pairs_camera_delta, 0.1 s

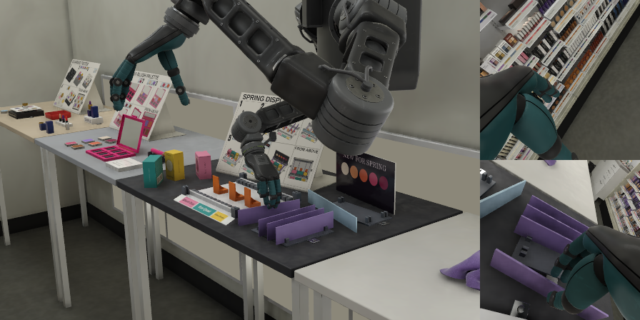R 81 116 1794, 5 97 25, 39 21 -90, 20, tips 15 29 124, 24 64 126, 6 65 125, -10 40 66. L -159 -107 1176, 4 97 25, 100 -6 8, 96, tips 15 12 123, 21 -106 124, 4 -106 125, -12 -107 122. Base. Camera 617, -4 -97 -25

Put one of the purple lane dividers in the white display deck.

R: position x=+1 y=+11 z=+2 rotation rx=+0.0 ry=+0.0 rz=+0.0 thumb thumb_x=+0 thumb_y=+0 thumb_z=+0 index index_x=+0 index_y=-1 index_z=+0 middle middle_x=+0 middle_y=+0 middle_z=+0 ring ring_x=+0 ring_y=+0 ring_z=+0 | L: position x=+0 y=+0 z=+0 | base forward=+0 left=+0 turn_left=+0.0
